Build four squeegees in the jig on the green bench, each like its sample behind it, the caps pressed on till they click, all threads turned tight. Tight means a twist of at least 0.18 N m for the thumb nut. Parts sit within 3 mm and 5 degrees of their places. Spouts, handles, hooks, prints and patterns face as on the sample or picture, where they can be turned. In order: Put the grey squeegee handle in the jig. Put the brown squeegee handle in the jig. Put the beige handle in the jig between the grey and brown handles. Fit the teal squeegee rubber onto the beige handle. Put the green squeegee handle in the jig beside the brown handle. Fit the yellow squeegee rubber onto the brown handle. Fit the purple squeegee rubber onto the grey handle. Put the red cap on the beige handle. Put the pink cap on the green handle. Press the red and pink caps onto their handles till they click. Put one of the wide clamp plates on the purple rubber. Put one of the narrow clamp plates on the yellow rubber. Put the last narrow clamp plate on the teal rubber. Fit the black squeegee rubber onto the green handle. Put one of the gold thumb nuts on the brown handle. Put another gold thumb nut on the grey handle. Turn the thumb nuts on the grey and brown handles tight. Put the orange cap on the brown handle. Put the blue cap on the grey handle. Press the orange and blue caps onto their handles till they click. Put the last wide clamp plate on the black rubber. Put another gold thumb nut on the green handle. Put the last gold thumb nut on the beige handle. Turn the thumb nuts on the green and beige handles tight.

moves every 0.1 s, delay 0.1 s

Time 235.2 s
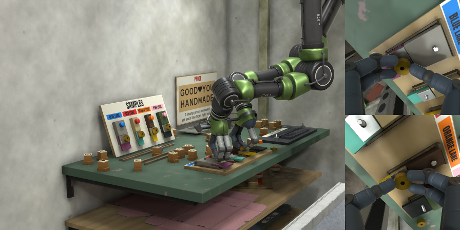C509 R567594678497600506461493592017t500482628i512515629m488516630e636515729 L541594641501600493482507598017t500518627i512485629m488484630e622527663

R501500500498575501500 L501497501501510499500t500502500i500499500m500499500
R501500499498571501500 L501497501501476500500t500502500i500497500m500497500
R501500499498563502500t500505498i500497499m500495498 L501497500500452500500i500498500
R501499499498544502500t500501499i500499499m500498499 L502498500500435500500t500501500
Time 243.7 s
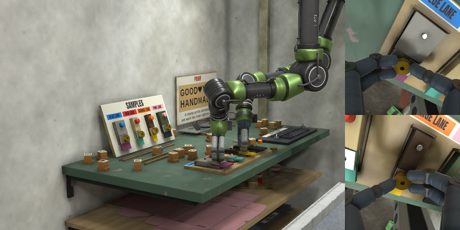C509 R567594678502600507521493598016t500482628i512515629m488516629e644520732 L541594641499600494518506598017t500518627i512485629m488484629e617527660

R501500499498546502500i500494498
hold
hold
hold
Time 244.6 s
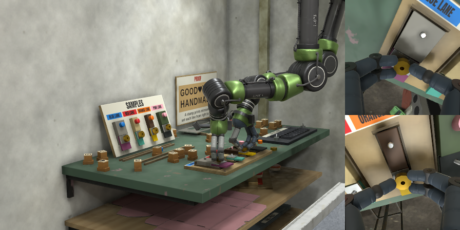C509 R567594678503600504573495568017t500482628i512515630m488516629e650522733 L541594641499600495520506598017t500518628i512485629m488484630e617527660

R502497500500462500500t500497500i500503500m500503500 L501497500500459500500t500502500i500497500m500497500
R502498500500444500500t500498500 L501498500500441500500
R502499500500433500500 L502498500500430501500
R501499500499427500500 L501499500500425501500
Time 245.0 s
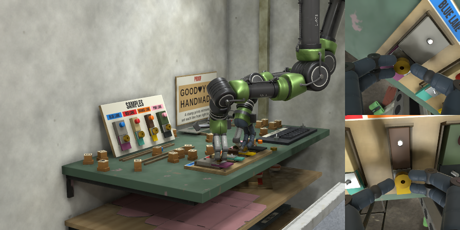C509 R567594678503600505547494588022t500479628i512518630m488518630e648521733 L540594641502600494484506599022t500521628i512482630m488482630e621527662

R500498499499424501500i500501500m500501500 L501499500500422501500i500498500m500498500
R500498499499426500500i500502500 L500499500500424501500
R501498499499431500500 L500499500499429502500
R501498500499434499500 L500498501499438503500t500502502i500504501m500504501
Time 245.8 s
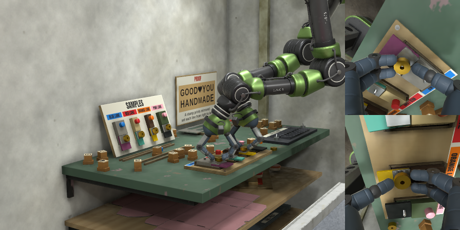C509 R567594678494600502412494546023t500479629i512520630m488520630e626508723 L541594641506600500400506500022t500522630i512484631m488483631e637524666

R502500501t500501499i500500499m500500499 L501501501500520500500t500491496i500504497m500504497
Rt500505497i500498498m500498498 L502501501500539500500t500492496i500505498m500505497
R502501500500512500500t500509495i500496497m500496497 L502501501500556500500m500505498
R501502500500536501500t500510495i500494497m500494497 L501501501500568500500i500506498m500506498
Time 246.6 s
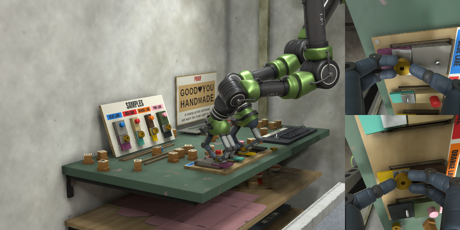C509 R567594678495600504426493567017t500482628i512516630m488516629e630511725 L541594641504600494441507581017t500518628i512485629m488484630e627526665

R501501500498577500500 L501500501502567499500t500496499i500503499m500503499
R501501500498578500500 L502498501502543499500t500499500i500500501m500501500
R501501500498575501500 L502497500501509499500t500501500i500498500m500499500
R501501500498571501500 L501497500500476499500t500502500i500497500m500497500
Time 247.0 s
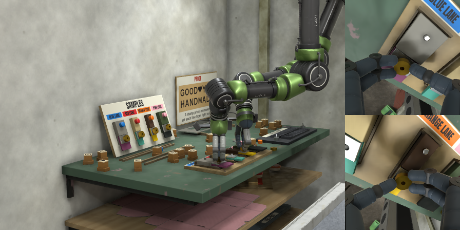C509 R567594678500600507503493600017t500482628i512516630m488516629e642519731 L541594641499600494513506599018t500519628i512485630m488484630e618527661

R501500499497563502500t500505498i500496499m500496499 L501497500500452500500t500502499
R501499499498544502500t500502500i500499500m500499500 L501498500500436500500
R501498499498519502500t500499500i500501500m500501500 L501498500500428501500
R502498499499488501500t500498500i500502500m500502500 L501499500500428501500t500500501i500498500m500498500
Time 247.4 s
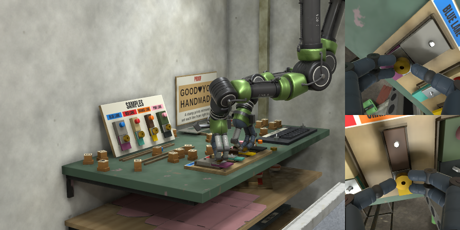C509 R566594678504600504567494574017t500482628i512516630m488516630e649522733 L541594641502600494475506597023t500521628i512482630m488482630e622527663

R502498500500462500500t500498500i500502500m500502500 L501499500500431501500
R502498500500446500500 L501499500500435502500i500498501
R501498500500439500500 L501499500500436502500t500500501
R501498499499436501500 L500499501500441502500t500496501i500504501m500504501
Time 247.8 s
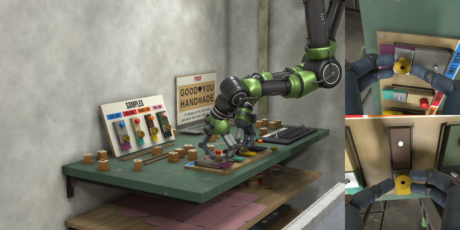C509 R567594678503600505545494589022t500480629i512518630m488518630e647521733 L541594641506600497414507550025t500521629i512480630m488480630e632525666

R501498499499431501500t500500499 L499499501500458502500i500505500
R501499499499426500500 Lt500500501i500505499m500504500
R501499500500422500500 L501500501t500499499i500501499m500500499
R501498500500427499500t500503502i500496501m500496501 L501500501500502500500t500495497i500502498m500502498
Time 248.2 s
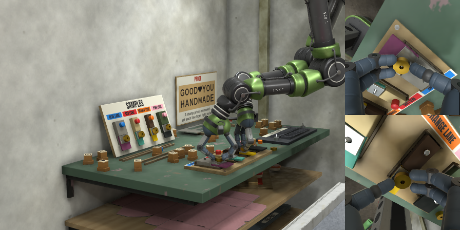C509 R567594678497600506472494596022t500480628i512519630m488519630e638517730 L540594641506600500400506500020t500519630i512483631m488483631e637524666

R502498500499448499500t500498502 L502501501500520500500t500491495i500504498m500504498
R502499500i500496500m500496500 L502502501500539500500t500493496
Rt500502498i500499498m500499498 L502502501500556500500t500494497i500505498
R502500500500497500500t500507496i500497497m500498497 L502501501500568500500t500494497i500506498m500505498
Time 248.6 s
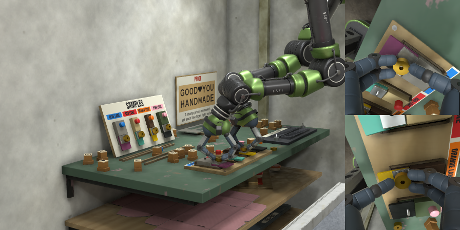C509 R567594678495600503420494559020t500479630i512516631m488516631e629510725 L541594641506600499401506515018t500518628i512483630m488483630e636524666

R501501500500512500500t500510495i500496497m500496497 L502501501501575500500t500493497m500506498
R500502499500537500500t500505498i500497499m500498499 L501501501501579501500t500492496i500507497
R500502500500559500500i500496498m500496499 L501501501502580500500
R501502500500573500500t500505498 L502501501502580500500
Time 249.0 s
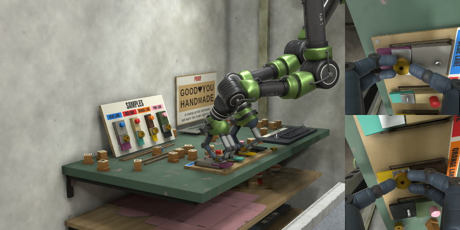C509 R567594678495600503426494567017t500482628i512515630m488516629e629511725 L541594641504600494441507580017t500518628i512484630m488484630e627526665

R501502500499578500500t500506498i500495498m500495499 L502500501502567499500
R501501500498580500500t500507497i500494498m500495498 L502500501502543499500
R501501500498577501500t500508497m500494498
R501501500498573501500 L501500500501508499500
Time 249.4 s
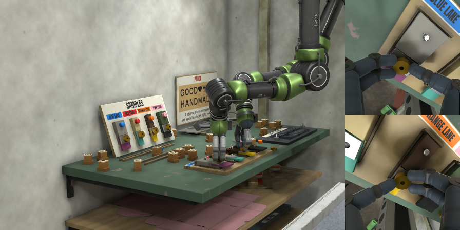C509 R567594678500600507500493600016t500482628i512515629m488515629e641518731 L541594641499600494513507599017t500518628i512484630m488484630e618527661

R501501499498565501500
R501501499498546502500
hold
hold
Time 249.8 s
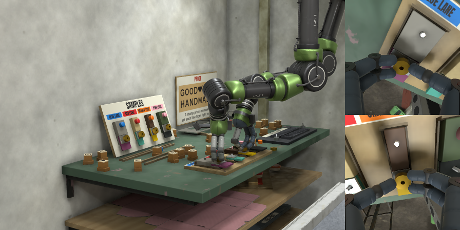C509 R567594678504600504567494574016t500482628i512516630m488516630e649522733 L541594641499600494519506598017t500518628i512483630m488484630e617527660

hold
hold
hold
R501500500t500503499i500496499m500496499 L501499500t500496499i500504499m500503499
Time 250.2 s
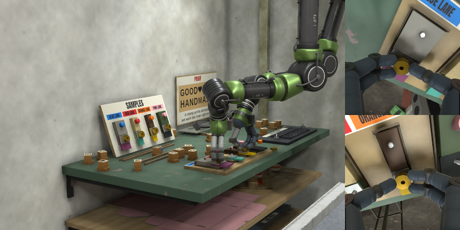C509 R567594678503600504573495568016t500483628i512516630m488516630e650522733 L541594641499600494519506598017t500518628i512483630m488484630e617527660

R501498500500497500500t500499500i500499500m500499500 L501498500500496500500t500499500i500501500m500501500
R501498500500481500500t500499500i500501500m500501500 L501497500500479500500t500501500i500499500m500498500
R502498500500461500500t500497500i500503500m500503500 L501497500500459501500t500503500i500497500m500497500
R502499500500444500500 L501498500500442501500t500502499
R502499500500433500500 L502499500500431501500
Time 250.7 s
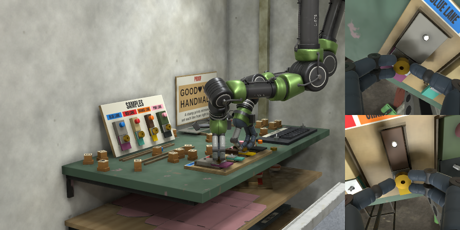C509 R567594678503600505560495580019t500481628i512517630m488517630e649522733 L540594641500600494501506600021t500520629i512482630m488482630e619527661

R502499500500427500500 L502499500500425501500i500498500m500499500
R501498499499424500500m500501500 L501499501500422501500t500501501m500499500
R500498499499426500500i500502500m500502500 L500498501500424502500m500499500
R500498499499431500500 L500498500500428502500
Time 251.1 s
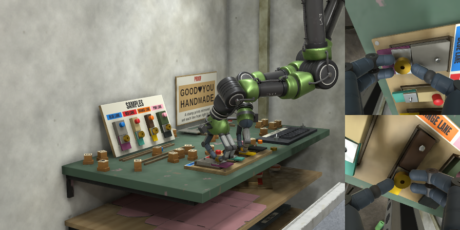C509 R567594678499600507487493599023t500479628i512519630m488519630e640518731 L541594641506600495429507570024t500521628i512480630m488480630e629526666

R501498500499434500500 L500499500500437503500t500496500i500505500m500505500
R502499500500433499500 L500499501500457503500m500505500
R502499500500434499500t500504501i500495500m500496500 L500500502t500495500i500505500
R502499500500452499500i500495500 Lt500499500i500499500m500499500
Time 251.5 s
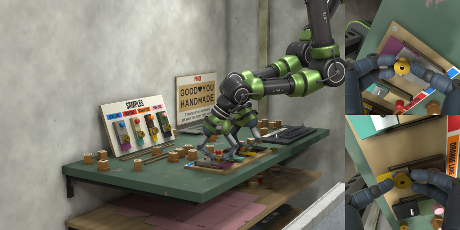C509 R567594678494600503422493562025t500479628i512520630m488520630e629511725 L541594641506600500400506505020t500520629i512483630m488483630e636524666

R503499500500473499500t500499501m500496501 L501500500500502500500t500496497i500502498m500503498
R502500501t500501500i500501500m500501500 L502501500500520500500t500493495i500505497m500506497
Rt500504498i500498499m500498499 L502502501500539500500t500492495i500506497m500507497
R501501501500512500500t500508496i500495498m500496498 L502502501500556500500t500492496i500506498m500508497
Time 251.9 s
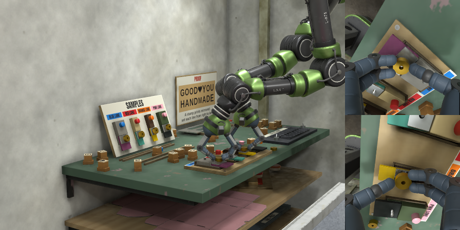C509 R567594678494600501403494525020t500480630i512517631m488517631e624505720 L541594641506600500400506504018t500518628i512484630m488483630e637524666

R501502500500536500500t500505497i500496499m500497499 L501502501500567500500
R501502500500557500500t500505497i500496498m500497498 L501501501501575500500
R501502500499570500500t500506497i500496498m500496498 L501501502501579500500
R501501500499575500500t500507496i500495498 L501501502502580500500
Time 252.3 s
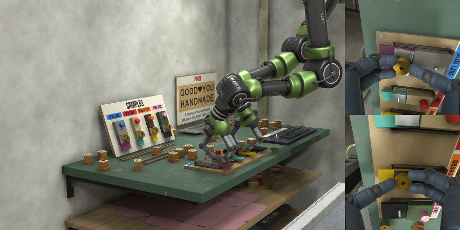C509 R567594678495600503414494551018t500481629i512516630m488517630e627509723 L541594641505600495425507565017t500518628i512484629m488484630e630526666

R501501500498577500500t500508496m500495498 L502501501502580500500
R501501500498578500500 L502500501502567499500t500496498i500503499m500504499
R502501500498578500500t500508496i500494498 L502498501502543499500t500499500i500501500m500501500
R502501500498576500500 L502498500501510499500t500501500i500499500m500499500
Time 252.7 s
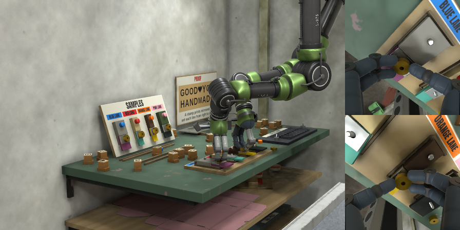C509 R566594678498600507481493598017t500482628i512516630m488517629e639517730 L541594641499600493501507600017t500518628i512484630m488483630e619527661

R502501499498572501500 L501498500501477500500t500502500i500497500m500497500
R501500499498563502500t500506498i500496499m500496499 L501498500500452500500
R501499498498543502500t500502500i500499500m500499500 L501498500500436500500
R502497498498519502500t500499500i500501500m500501500 L501498500500428501500
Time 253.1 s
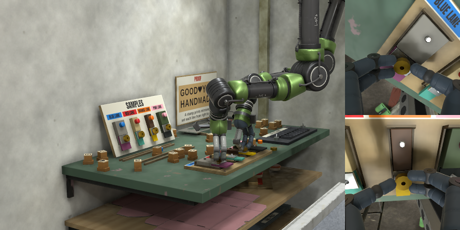C509 R566594678504600506558493582017t500482628i512516630m488517629e648521733 L541594641501600494493506600022t500520628i512482630m488481630e620527662

R502498499499488501500t500498500i500502500m500502500 L501498500500428501500t500501500i500498500m500499500
R502498500500463500500 L501499501500431502500
R501498500500446500500 L501499500500434502500
R501498500499439500500t500499500m500501500 L501499501500436502500
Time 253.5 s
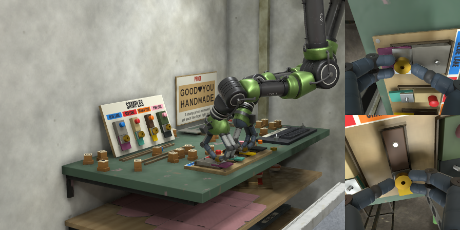C509 R567594678503600505559494581021t500480629i512518630m488518630e648522733 L541594641505600496424507565024t500521628i512480630m488480630e630526666

R501498499499436501500 L500499500500441502500t500496501i500504501m500504501
R501499499499431501500i500502500m500501500 L499499501500459502500t500501501
R501499499499432500500t500501501i500496501m500496501 L500500501i500504501m500505501
R501499499499450500500t500499501 L500500501500491501500t500499500i500500499m500500499
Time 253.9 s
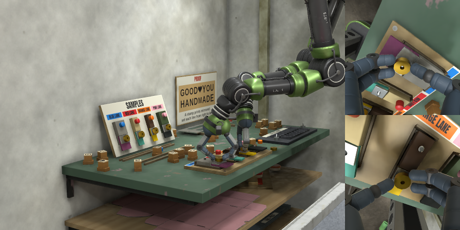C509 R567594678499600506493494600023t500479629i512518630m488519630e641518731 L541594641506600499400506505021t500520629i512482631m488482631e636524666

R501499499499472499500 L501500501500502500500t500494498i500502499m500503498
Rt500502499i500500499m500500499 L501501501500520500500t500490495i500504497m500505496
Rt500506497i500498498m500499498 L502501501500539500500t500491495i500506497m500507497
R501501500500512500500t500509496i500496497m500496498 L502501501500556500500t500495498i500503499m500505498
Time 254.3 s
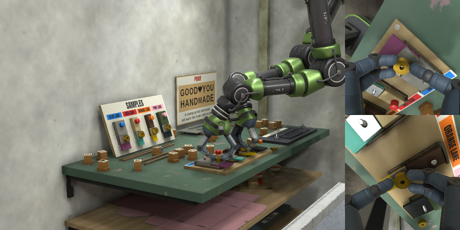C509 R567594678497600504451495587020t500479629i512515631m488516631e634515728 L541594641506600500400506504018t500518628i512484630m488483630e637524666

R501502500500537500500t500509495i500494496m500494497 L501501501500567500500t500495498i500504499m500506498
R501502501500559500500t500507496i500494497 L501501501501575500500
R501502501499572501500t500508496i500493497m500493497 L501500501501578501500t500493497m500506498
R501501500499575501500 L502500501502578500500t500492496i500505498m500507497
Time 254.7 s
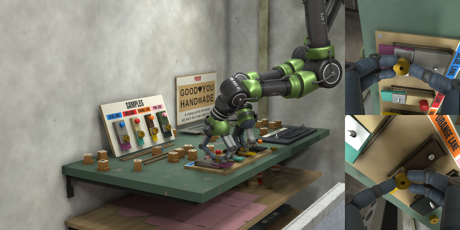C509 R567594678499600506479494598016t500482628i512515630m488516629e638517730 L541595641505600495425507566017t500518628i512485629m488483630e630526666

R501501500498573501500t500508497 L502500501502574500500
R500501499498565501500i500494498 L502500501502565499500
R500501499498545501500 L502500500501545499500
hold
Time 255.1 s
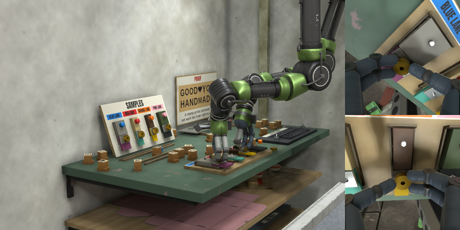C509 R567594678503600505556494583016t500482628i512515630m488516629e648521733 L541595641499600494498506600017t500518628i512485630m488483630e620527662

R501501499 Lt500493497i500504498m500506498
Li500505498m500507498
Lt500492496m500507497
Rt500506497
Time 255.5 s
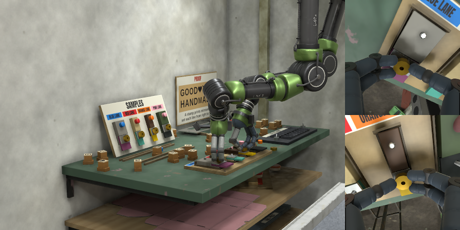C509 R566594678504600503572495569016t500483628i512515630m488517630e649522733 L541595641499600494519506598017t500518628i512485630m488483630e617527660

R502500499t500503499i500497499m500496499 L501499500t500496499i500503499m500504499
R502498499t500499500i500500501m500500501 L501498500t500501500i500499500m500500501
R502498499500488501500t500498500i500502500m500502500 L501497500500488500500t500502500i500498500m500498500
R503498500500469500500t500497500i500503500m500503500 L501497500500469500500t500503500i500497500m500497500
R503499500500451500500 L501497500500450501500
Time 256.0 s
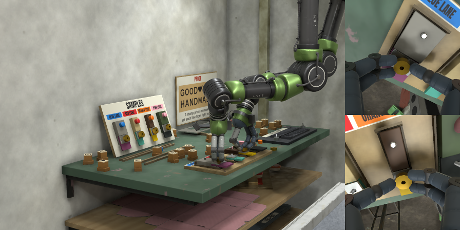C509 R567594678503600504567495574019t500481628i512516630m488518630e649522733 L541594641500600494513506599020t500520629i512483630m488482631e617527660

R502499501500436500500 L501498500500436501500
R502499501500428501500 L501498500500428501500
R501498500499423501500 L501499500500423501500i500498500m500499500
R501498499499427500500t500504501i500495500m500495500 L501499501500422501500t500499500
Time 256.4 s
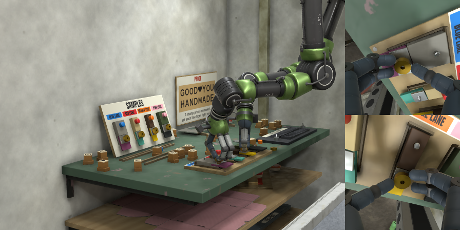C509 R567594678500600507505493600023t500479628i512518630m488520630e644520732 L541594641504600495446507584024t500521629i512482630m488480631e625526664

R501498498498447499500t500499501 L501499500500426502500
Ri500495500 L501499500500431502500t500500501i500500501m500501500
R501499500t500501500i500499500m500501500 L500499500500447503500t500501501i500504501m500505500
R502500500500497500500t500509496i500495497m500496498 L500499501500468503500
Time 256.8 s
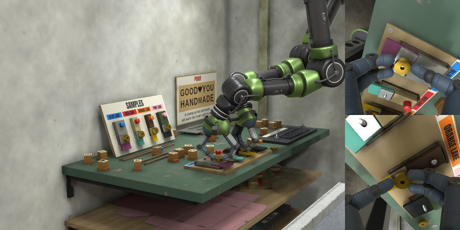C509 R567594678497600504451495587020t500478630i512516631m488516630e635515729 L541594641507600499402507517024t500521629i512480630m488480631e634525666

R501501500t500515492i500491495m500492496 Li500505500m500505500
R501503500t500517489i500487492m500488493 Lt500497499i500501499m500501499
R500503500500509500500t500513493i500487493m500490495 L501501501500511500500t500491496i500504497m500504497
R501503500500523500500t500509496i500488494m500492496 L501503501500530499500t500486492i500508495m500508495
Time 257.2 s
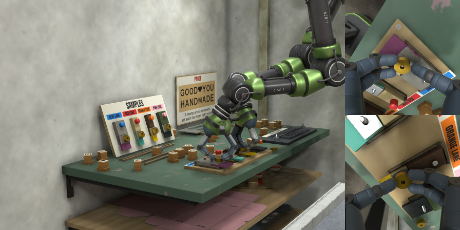C509 R567594678497600504450495586016t500483627i512516631m488516630e634515728 L541594641505600500400505498020t500520629i512484630m488484631e637524666

R501503500500536500500t500511495i500486493m500490495 L501503501500548499500m500509495
R501503500500547500500t500513494i500485492m500488494 L501503501500562500500t500491495i500507497m500508497
R501503500500555500500t500514493 L501503501500572500500t500490495i500508496m500509496
R501503500499559500500t500513493 L501502501501577501500t500489494i500509496m500510495
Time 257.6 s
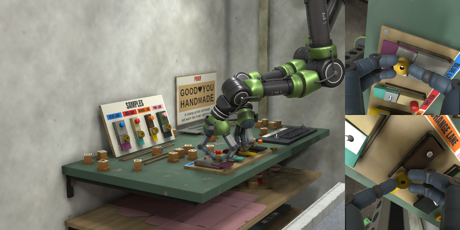C509 R567594678499600506486494599016t500483627i512516631m488516630e639517730 L541594641506600496413507548016t500517627i512485629m488484630e633525666

R500503500499561500500 L501502501502580500500t500488493i500510495m500511495
R500503500499561501500 L501502501502580500500
R501503500499558501500 L501502501502577499500t500491495i500507497m500508496
R502503499498542501500t500510497m500485491 L501500501502556499500t500497499i500503499m500503499
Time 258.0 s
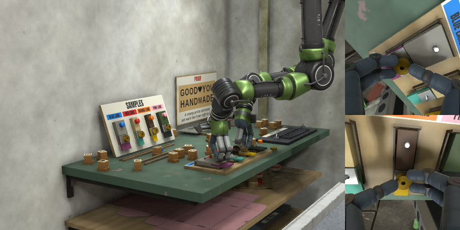C509 R566594678503600505550494586013t500486625i512514631m488517631e646521732 L541594641501600493481507598016t500517627i512485629m488484629e623527663

R503504499498525501500 L501497501502528499500t500501500i500499500m500499500
R503504498499511500500t500508499i500488491m500483490 L501497501502488500500t500502500i500498500m500498500
L501497500501456500500t500502500i500498500m500498500
L501498500501434500500
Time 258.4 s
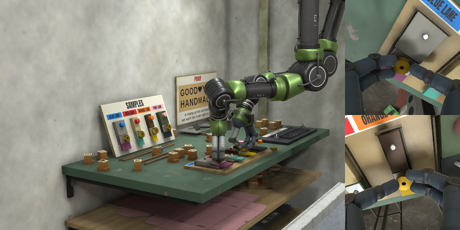C509 R566594678503600503572496569012t500487625i512513631m488518631e650522733 L540594641500600494506506600019t500519627i512483629m488482630e618527661

L501498500501429500500t500498502i500503501m500503501
L501499500501446501500t500503502i500499501m500504501
Rt500507499m500482489 L501500500t500502502m500501501
L501501500500488501500t500496497i500503498m500502498
